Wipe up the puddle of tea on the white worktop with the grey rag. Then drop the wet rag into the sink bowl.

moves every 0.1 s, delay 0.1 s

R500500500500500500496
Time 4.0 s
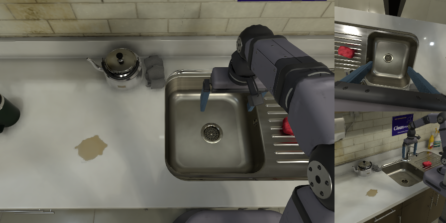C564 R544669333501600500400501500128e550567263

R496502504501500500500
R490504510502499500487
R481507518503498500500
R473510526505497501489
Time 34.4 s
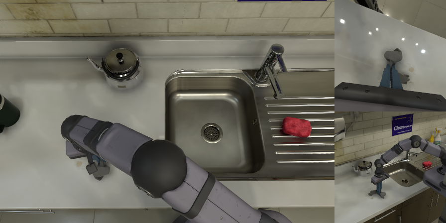C564 R445717308499600500402499480004e497602273

R533500521
R532500520
R526500517
R520501513
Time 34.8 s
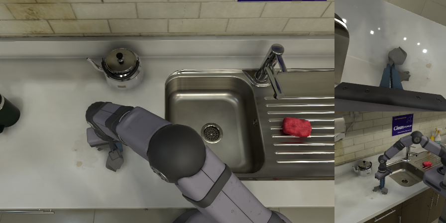C564 R459717317500600500402499480004e504597278

R511501507
hold
hold
R500500500
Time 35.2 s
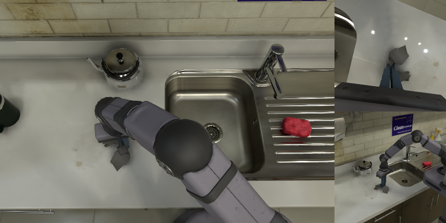C564 R463717319500600500402500480004e506596279

R499500500
R492500497
R482500492
R474500488
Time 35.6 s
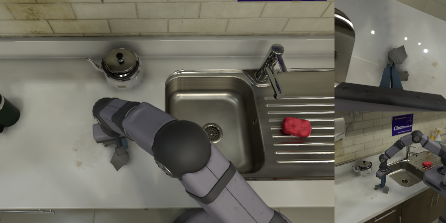C564 R461717319500600500402500480004e506597279

R469500485
R466500484
R466500484
R466500484
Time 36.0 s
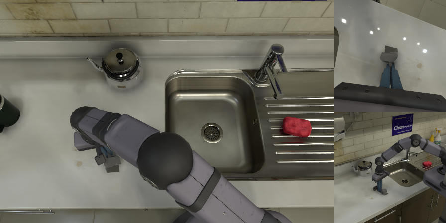C564 R447717312501600500402501480004e499601276

R467500484
R469500483
R471500480
R476501475
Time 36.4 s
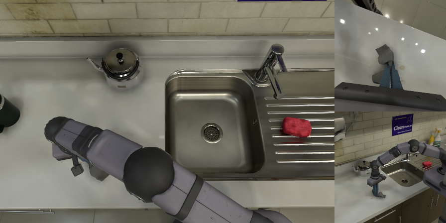C564 R433717305500600500402500480004e493608272

R479500472
R476500479
R470500491500500502500
R469500507501500505500
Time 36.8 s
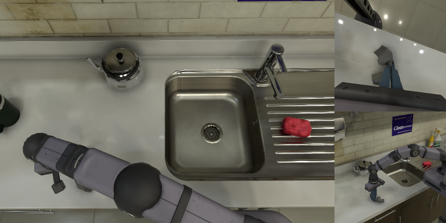C564 R424717295500600501402500480004e488614266

R473499520503500507500
R486499530503500507500
R498500533503500506500
R511500531501500502500
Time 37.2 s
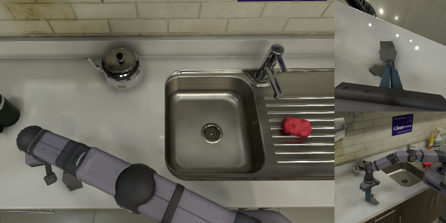C564 R414717304491600504402492480004e486624268

R522500523500500497500
R529501509498500494500
R531501496497500493500
R526500483497500494500
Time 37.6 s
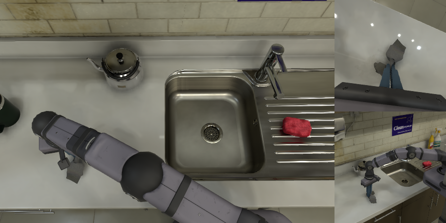C564 R424717311495600502402496480004e489621273

R517500474
R504500469499500498500
R492500469
R479500477
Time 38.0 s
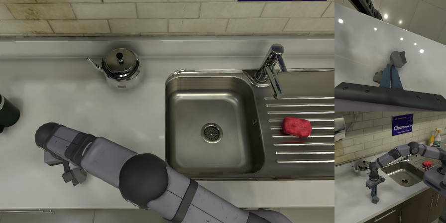C564 R429717300500600500402500480004e490611270

R471500489500500501500
R470500506501500504500
R475500520503500507500
R489500529503500506500
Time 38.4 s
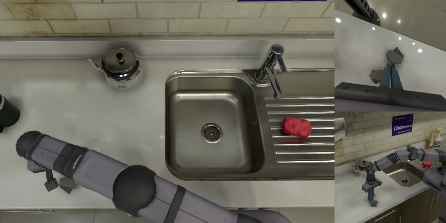C564 R419717297498600501402499480004e486620267

R504500532502500504500
R519500525500500499500
R531500515498500495500
R537500509498500496500
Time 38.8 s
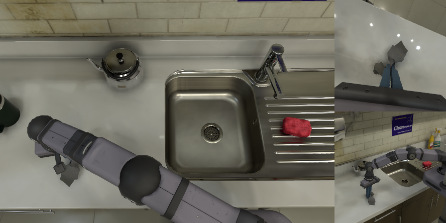C564 R421717310495600503402495480004e488622272

R539500506499500498500
R539500506499500498500
R539500506
R538501506
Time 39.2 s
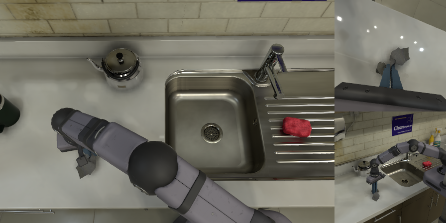C564 R438717313498600501402498480004e494609275

R538501506500500498500
R538500506
R537500506
R531500505499500499500
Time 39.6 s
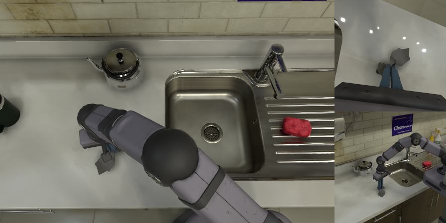C564 R452717315499600501402499480004e501600277

R524500504
R513501502
hold
hold
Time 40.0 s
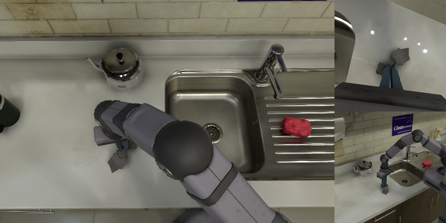C564 R463717317499600500402499480004e506595278

hold
R500499500
R502491500
R504481501
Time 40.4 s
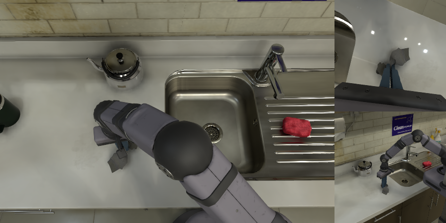C564 R463716317500600500402500480004e506595278

R508468503
R512459504
R519455506
R526457507
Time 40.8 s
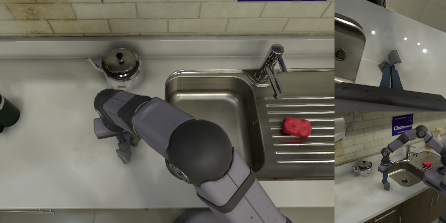C564 R467702318499600500402499480004e512587275

R535465511
R542475514
R547487515
R550495516
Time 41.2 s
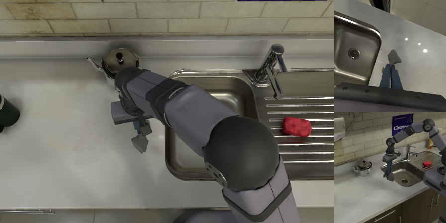C564 R483688324499600500402499480004e523578272

R550500517
R550501517
R550502516
R551502517
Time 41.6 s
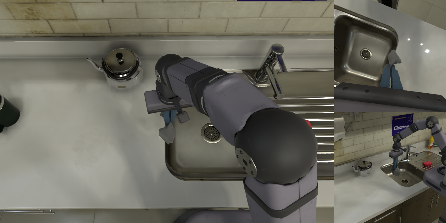C564 R504688331499600500402499480004e533575273

R550505516
R549509516
R546517515
R541525514
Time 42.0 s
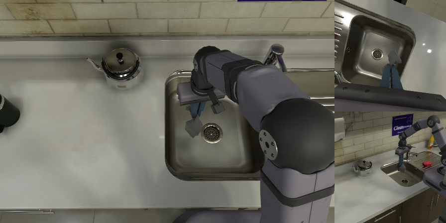C564 R526691338499600499402499480004e541575277

R533533512
R525540509501500499500
R517544506
R511546504
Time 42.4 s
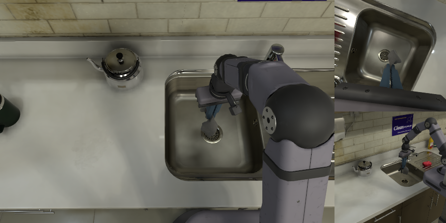C564 R539706342500600499402499480004e546581286

R508546504
R507544503
R505535502
R503524501
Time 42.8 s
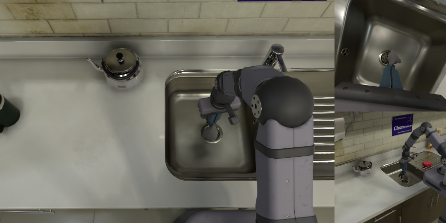C564 R543726343500600499402500480004e547592297

R501512501
hold
hold
hold
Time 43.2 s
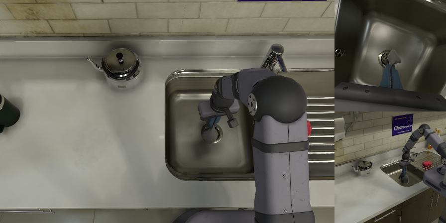C564 R543730344500600500402500480004e547596300

hold
hold
hold
hold
